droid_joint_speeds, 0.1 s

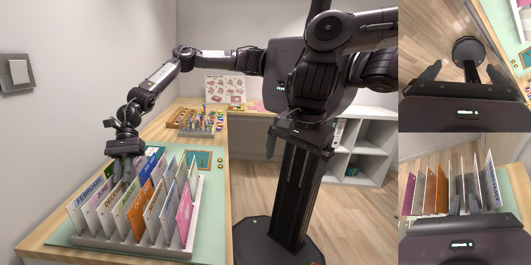R joints 95 40 -126 69 -13 27 -80, 695 -179 118, 41 59 -70, 69 -70 -19, 20. L joints 122 45 -115 117 -76 28 159, 398 162 222, -15 -10 -98, -1 -99 10, 110. Torso joints 718. Base. Camera 839 348 465, -59 -72 -36, -78 63 3

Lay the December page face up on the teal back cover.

[-0.04, -0.02, 0.00, -0.03, 0.02, 0.00, -0.01, 0.82, 0.00, 0.00, 0.00, 0.00, 0.00, 0.00, 0.00, 0.00, 0.000, 0.000, 0.000, 0.00]
